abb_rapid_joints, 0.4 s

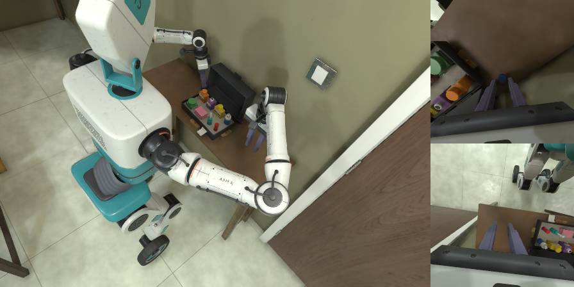R joints 113 71 -88 115 -73 107 -131, 368 -334 197, 0 0 -100, 4 100 0, 30. L joints 82 30 -80 78 80 -85 13, 580 147 47, 14 -10 -99, 56 83 -1, 34. Torso joints 290. Base. Camera -204 -559 980, 48 33 -81, 71 -69 14
T_ROB_R: MoveAbsJ [112.5,71.3,-88.3,115.4,-73.1,107.4,-130.7], vmax, fine, tool0;
T_ROB_R: g_MoveTo 29.6;
T_ROB_L: MoveAbsJ [82.3,29.9,-79.9,78.0,80.3,-85.1,12.9], vmax, fine, tool0;
T_ROB_L: g_MoveTo 33.7;
Set_torso [290.2];
Set_base [0.0,0.0,0.0];

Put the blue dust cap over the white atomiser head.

T_ROB_L: MoveAbsJ [81.5,30.0,-80.1,78.2,79.7,-84.4,13.1], vmax, fine, tool0;
